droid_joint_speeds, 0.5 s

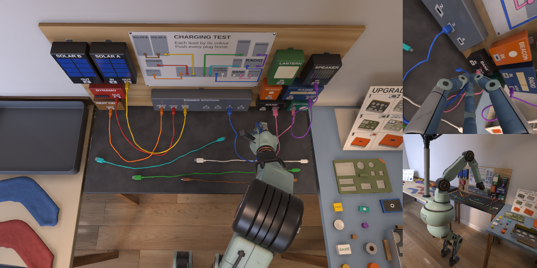R joints 21 33 117 -33 -35 79, 587 -159 915, 81 -1 -59, 28 -87 40, 0, tips 0 -7 148, 4 3 148, -8 4 148. Torso joints 263. Base. Camera 178 31 1877, 35 2 -94, 9 -100 1

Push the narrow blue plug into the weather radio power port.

[0.00, 0.23, 0.04, 0.17, -0.24, -0.22, 1.00, 0.000, 0.000, 0.000, 0.000, 0.000, 0.000, 0.000, 0.000, 0.000, 0.000, 0.000, 0.000, 0.000]
